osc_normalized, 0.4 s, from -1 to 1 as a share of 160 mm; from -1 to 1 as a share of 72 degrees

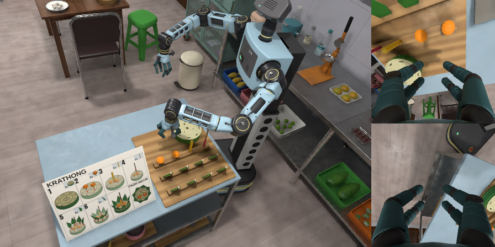R 516 -262 952, 5 17 -98, -59 80 11, 36, tips 19 -26 131, 19 26 131, -19 26 131, -19 -26 131. L 556 257 989, 1 -17 -98, 100 3 0, 36, tips 19 26 131, 19 -26 131, -19 -26 131, -19 26 131. Base. Camera 749 1115 2076, -20 -63 -75, -98 18 11

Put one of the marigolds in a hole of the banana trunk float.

[0.000, 0.000, 0.000, 0.000, 0.000, 0.000, 0.35, 0.000, 0.000, 0.000, 0.000, 0.000, 0.000, 0.000, 0.000, 0.000, 0.000, 0.000, 0.000, 0.141, 0.333, -0.287, -0.057, -0.049, 0.408, 0.37, 0.000, 0.000, 0.000, 0.000, 0.000, 0.000, 0.000, 0.000, 0.000, 0.000, 0.000, 0.000, 0.000, 0.000, 0.000]
